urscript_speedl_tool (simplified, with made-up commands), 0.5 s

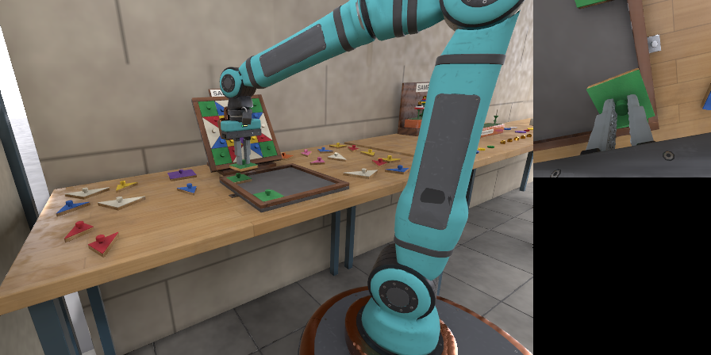R -80 198 831, -1 100 -1, -87 -1 -50, 15. Camera 286, -1 29 96, 100 4 0

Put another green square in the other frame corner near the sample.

speedl(in_tool([-0.052, -0.230, 0.008, 0.00, 0.00, 0.19]), a=5)
rq_move(227)
